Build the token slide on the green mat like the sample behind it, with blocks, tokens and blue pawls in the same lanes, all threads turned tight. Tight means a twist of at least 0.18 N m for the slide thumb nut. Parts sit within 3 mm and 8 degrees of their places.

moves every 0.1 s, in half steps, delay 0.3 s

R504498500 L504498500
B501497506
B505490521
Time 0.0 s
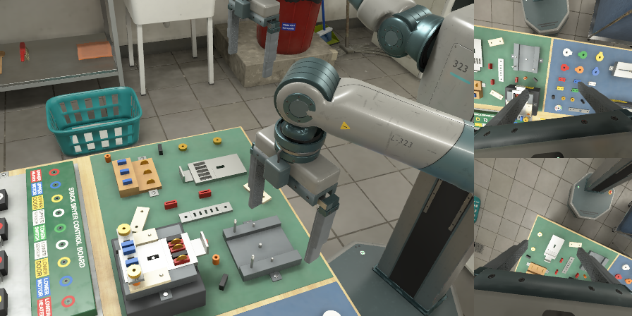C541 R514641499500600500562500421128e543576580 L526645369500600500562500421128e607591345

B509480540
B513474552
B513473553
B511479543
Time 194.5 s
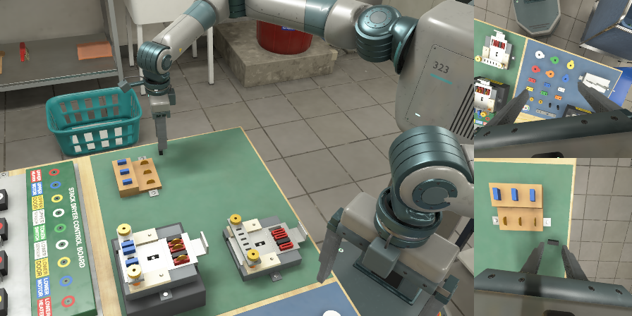C541 R455706496500600500474500597046e504623564 L553645335500600500575500434128e637591331

R503504499
R503518499
R503530499
R503534499
R504526501
R504514501
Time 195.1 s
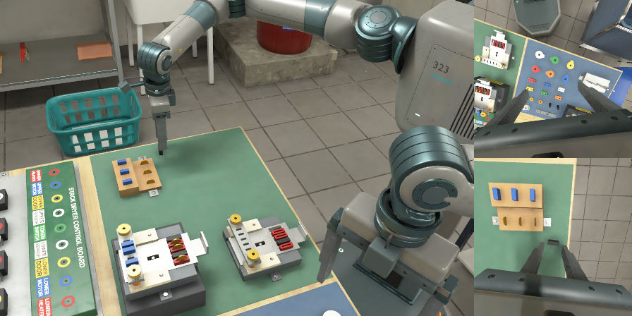C541 R455707496500600500474500597046e504623564 L553645335500600500575500434128e637591331

hold
hold
hold
R503498499499502502460
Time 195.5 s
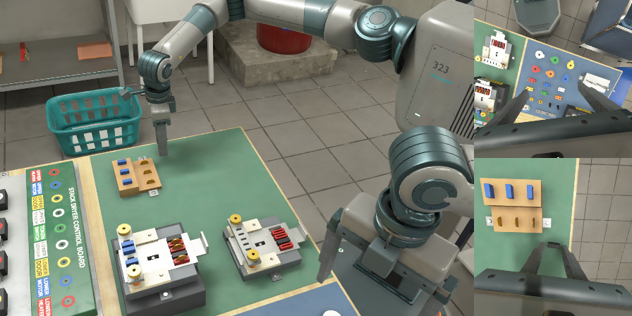C541 R455712496501600500474500597046e504625563 L553645335500600500575500434128e637591331

R503498499499502502460
R502498501500500500460
R502496501500500500490
R504484500500500500490
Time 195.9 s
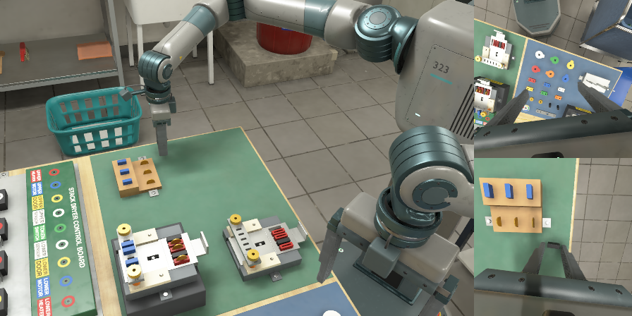C541 R455713496500600500475500597031e504625564 L553645335500600500575500434128e637591331

R505460498500498500490
R523442481500488500500
R553436454498468499500
R583450425497450497500e486498481
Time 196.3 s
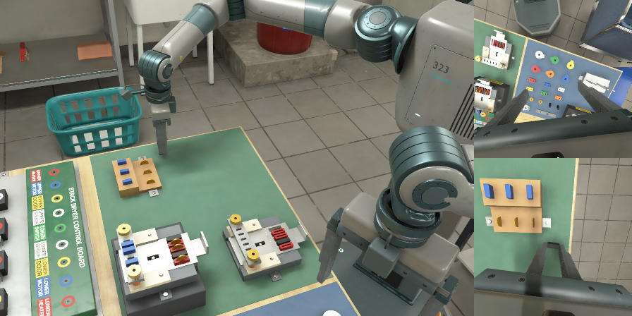C541 R455712496500600500475500597031e504624564 L553645335500600500575500434128e637591331

R605468404495436496500e481504471
R615486395493430495500
R618494392493428495500
R621498391493426497500
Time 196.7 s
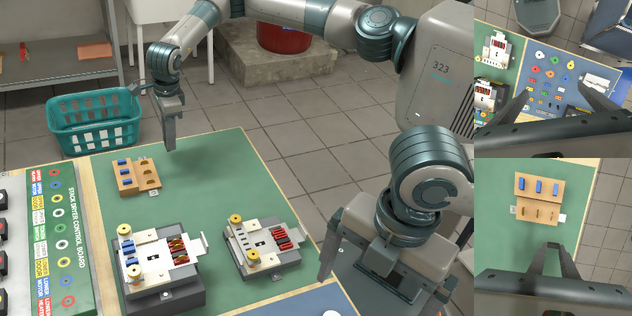C541 R464703488501600499457501590031e504623564 L553645335500600500575500434128e637591331

R621496391491426496500
R621496391490426498500
R621496391490428498500e463530414
R621496391490428498500
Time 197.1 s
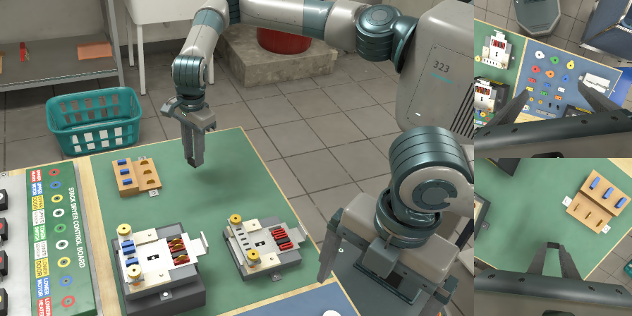C541 R483702470503600496424505565031e500626557 L553645335500600500575500434128e637591331

R619496390490428498500
R618496392489428500500
R617496394489428500500
R613498399487432501500
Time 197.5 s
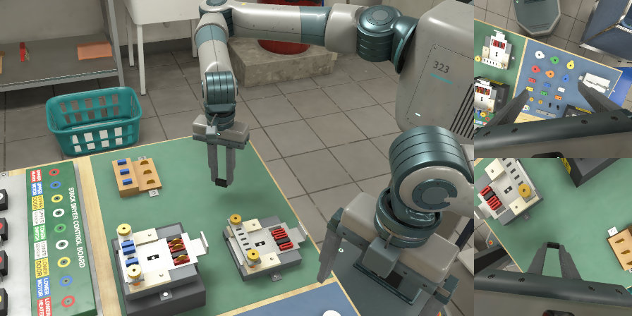C541 R500702454506600493406508533031e494631544 L553645335500600500575500434128e637591331

R604502406489438500500e484530382
R587508422489448500500
R567512440493460502500
R545514462493474502500
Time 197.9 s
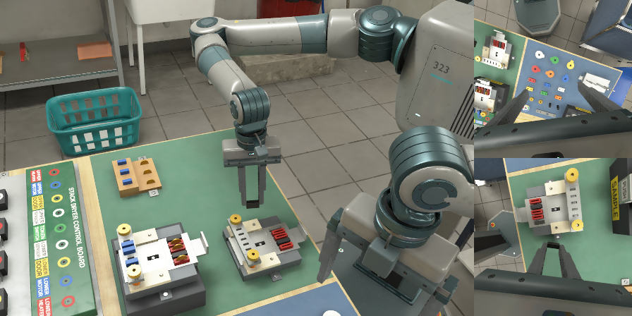C541 R522701434510599490401508487031e489637524 L553645335500600500575500434128e637591331

R528514479496486500500
R513510490
R505506498
hold
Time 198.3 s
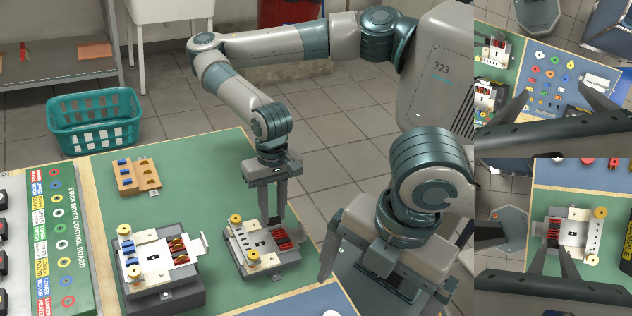C541 R532704424511599488407507465031e488641509 L553645335500600500575500434128e637591331

hold
hold
hold
hold
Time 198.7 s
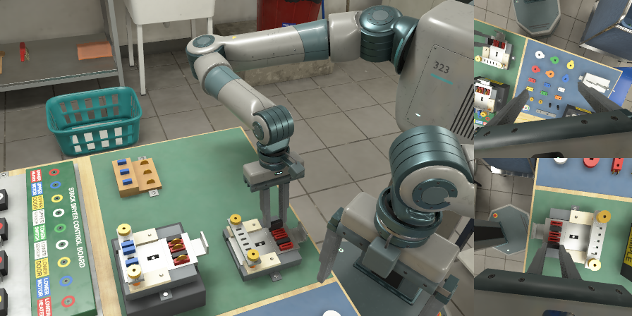C541 R533705424512599488407507463031e489642508 L553645335500600500575500434128e637591331

R502500501
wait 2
R504500501
R504504501
R504508501
R504508500
R502506501
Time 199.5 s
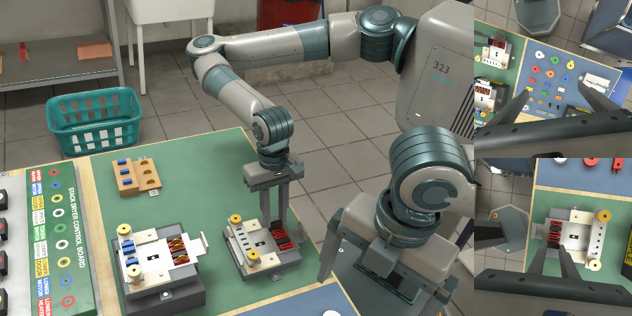C541 R533705424512599488407507463031e489643509 L553645335500600500575500434128e637591331

R499502502
R496500505503500503500
R497500503509500510500
R500500500516500515500
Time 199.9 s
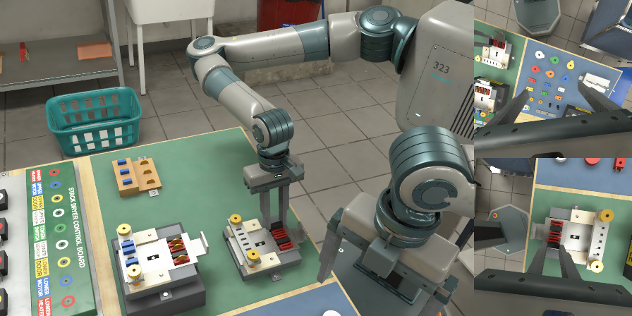C541 R533707424512599488407507463031e489643509 L553645335500600500575500434128e637591331

R503500499520500519500
R503502499519500518500
R504504500512500513500
R504506500
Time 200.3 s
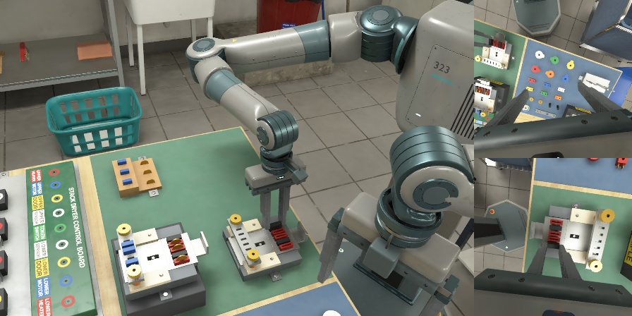C541 R533707424508599491407504463031e489643505 L553645335500600500575500434128e637591331

R506508500
R506508500
hold
hold
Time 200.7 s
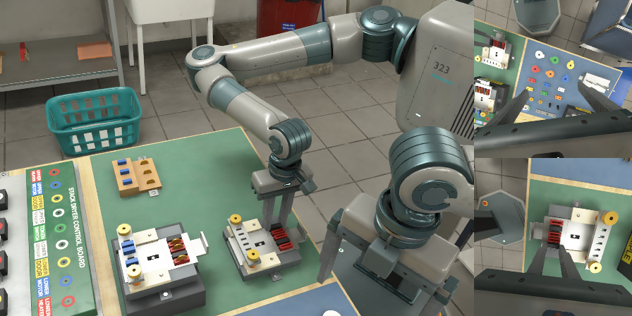C541 R533708424499600500407499464031e489643496 L553645335500600500575500433128e637591331

hold
R504500501
R506498502
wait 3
R504500501
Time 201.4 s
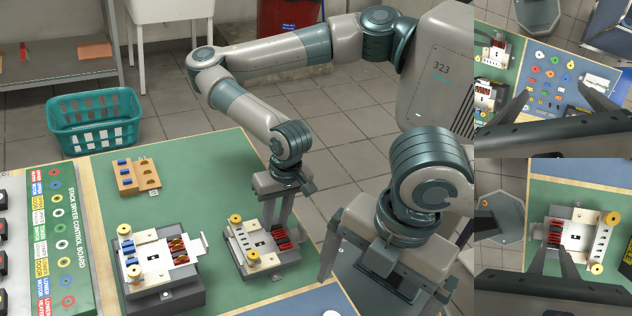C541 R533709424499600500407499464031e489644496 L553645335500600500575500434128e637591331

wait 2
R502500501500500500510
R502500501500500500508
hold
R502498501
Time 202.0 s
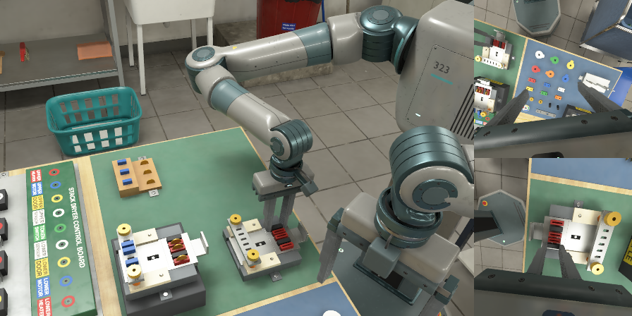C541 R534709424499600500407499464031e489644496 L553645335500600500575500434128e637591331

R502488501
R502466501
R492436503
R470410512
R437408522
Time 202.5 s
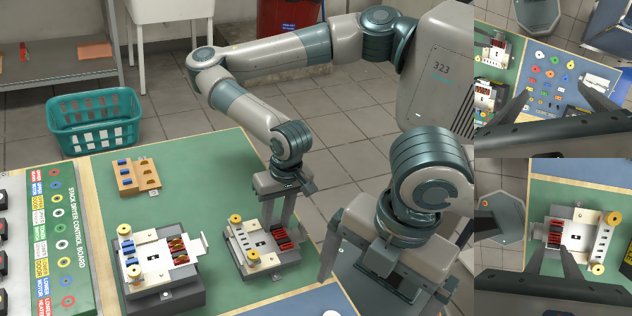C541 R534709424500600500407500464039e489644496 L553645335500600500575500434128e637591331

R400436536
R372470546e495460593
R355494550
R351504551
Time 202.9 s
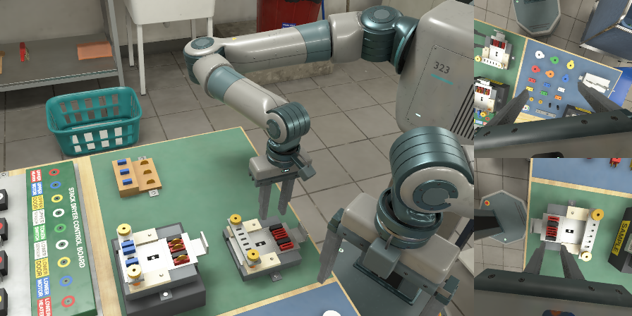C541 R531699425499600500407499463039e488637499 L553645335500600500575500434128e637591331

R353506551
R353506551
R353508551
R353508551
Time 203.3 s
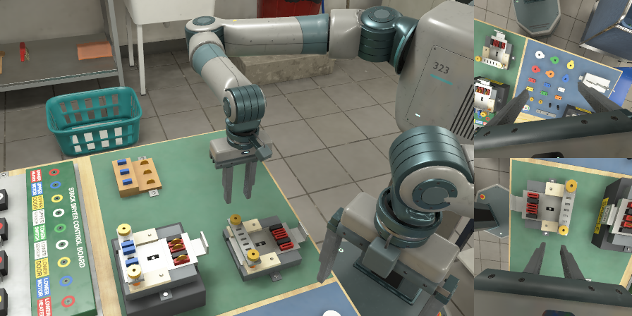C541 R510693432500600500407500464039e487632515 L553645335500600500575500434128e637591331

R353508551
R353506549
R353506549e499490502
R359508545501498503500e497496486
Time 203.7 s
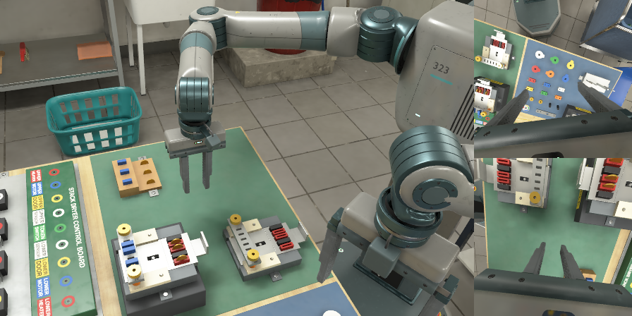C541 R481695441501600500407500464039e489630526 L553645335500600500575500434128e637591331

R371508543e495498479
R393512537e495504474
R420516528
R446516517
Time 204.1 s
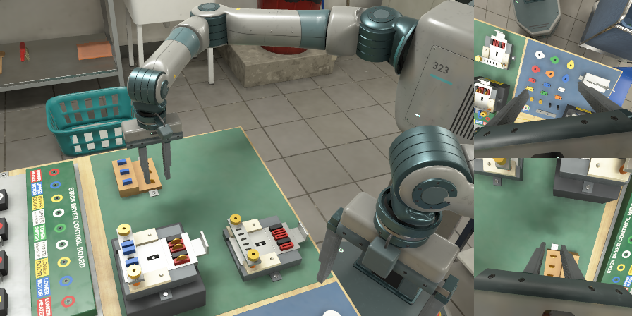C541 R456697449501600500407501463039e489629529 L553645335500600500575500434128e637591331

R470514510
R488510504
R497504501
hold
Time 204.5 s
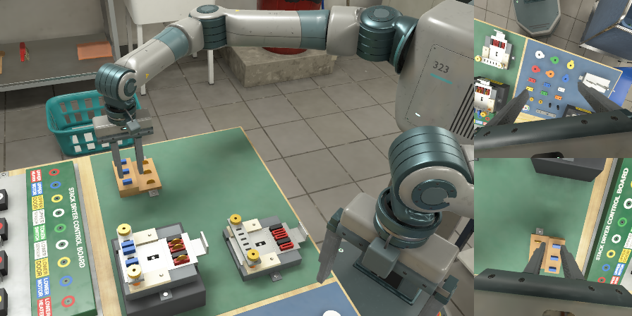C541 R442699454501600500407501463039e489630526 L553645335500600500575500434128e637591331

hold
hold
hold
hold
R503496499
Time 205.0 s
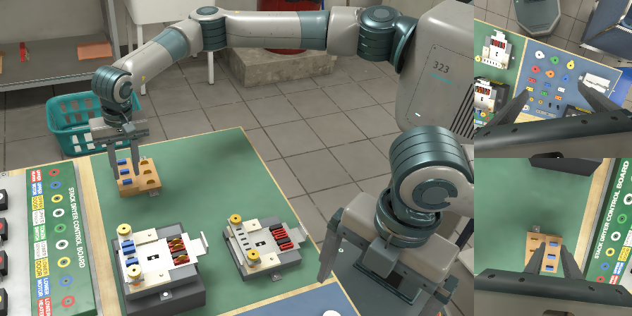C541 R439701455500600500407500463039e488630525 L553645335500600500575500434128e637591331

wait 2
R505510498
R503526497
R503536497
R503534499
R504522501
hold
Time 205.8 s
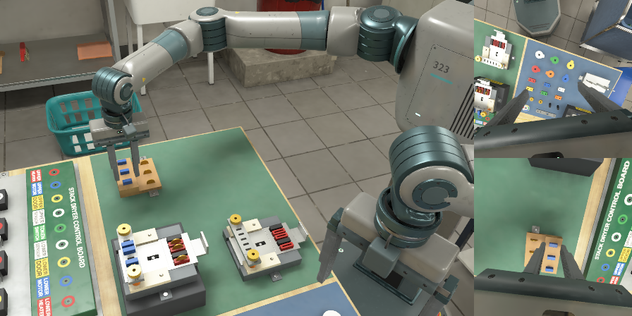C541 R439703455500600500407500463039e488631525 L553645335500600500575500434128e637591331

hold
hold
hold
R503496499500502500461
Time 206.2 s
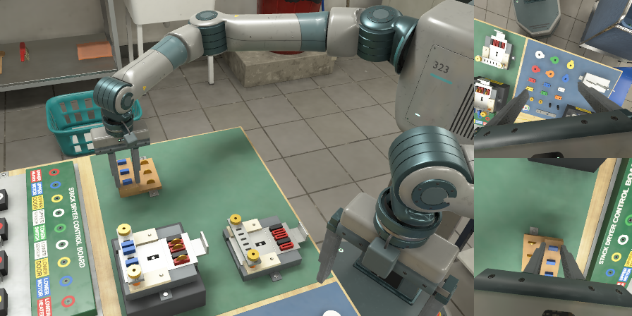C541 R439708455500600500407500463039e489633524 L553645335500600500575500434128e637591331

hold
hold
hold
R502484501
R502462501
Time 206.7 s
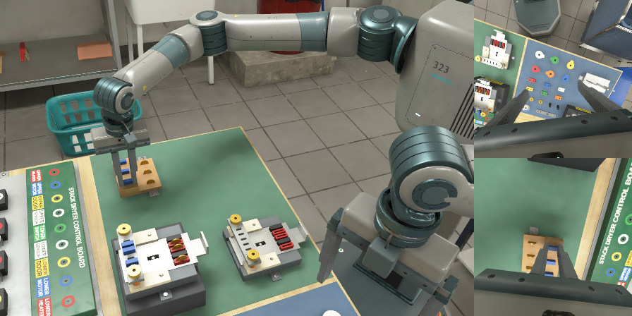C541 R439708455500600500407500463023e489633524 L553645335500600500575500434128e637591331

R507426498
R516392491
R541388473498498499500
R574408450496498499500
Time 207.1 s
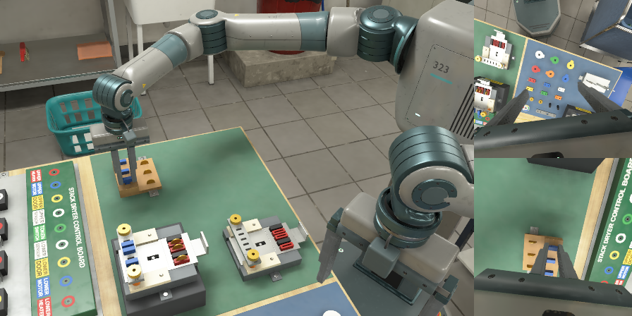C541 R438704455500600500407500464023e489632524 L553645335500600500575500434128e637591331

R604444427494500498500
R622474415493500495500
R630492410491500494500e495504470
R633500409491500494500
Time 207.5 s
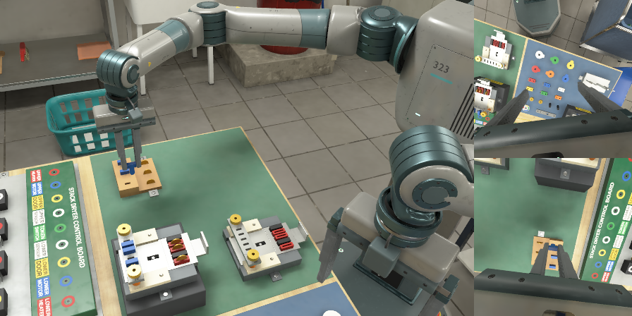C541 R446688450500600499407499463023e488627525 L553645335500600500575500434128e637591331

R633502409491500496500
R635502409491500494500
R635502409491500494500
R633502409491500494500
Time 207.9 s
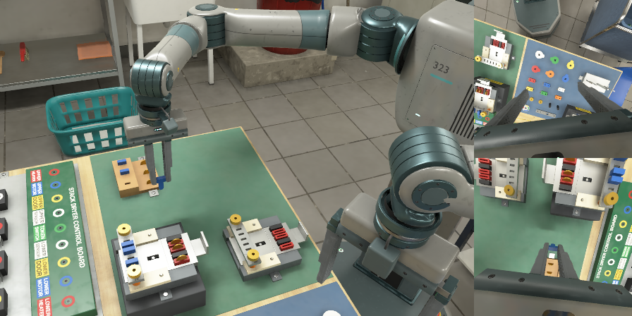C541 R466686435501600494407499463023e487627522 L553645335500600500575500434128e637591331

R631502408491500496500
R630502410491500496500
R625502414493500497500
R615504423493500497500e505516418
